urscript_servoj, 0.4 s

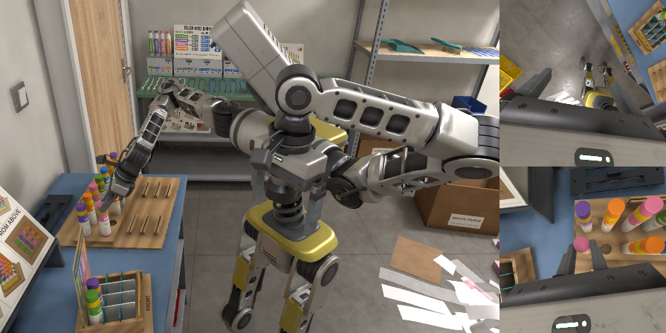R joints 81 93 -108 128 35 -60 84, 379 -432 142, 49 -29 -82, -50 -87 1, 27. L joints -15 131 51 106 -42 102 -134, 321 245 493, 0 0 -100, 0 -100 0, 110. Torso joints 476. Base. Camera 719 570 865, -60 -62 -50, -74 67 6
servoj([1.4190, 1.6192, -1.8880, 2.2255, 0.6186, -1.0513, 1.4717]) # right
rq_move(194) # right
servoj([-0.2611, 2.2920, 0.8864, 1.8516, -0.7386, 1.7787, -2.3438]) # left
rq_move(0) # left
set_torso([0.476])
set_base([0.000, 0.000, 0.0000])

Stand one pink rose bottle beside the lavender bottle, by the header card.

servoj([1.4820, 1.6782, -1.7725, 2.2848, 0.7774, -1.1367, 1.3210]) # right
rq_move(203) # right
set_base([0.000, 0.000, -0.0002])
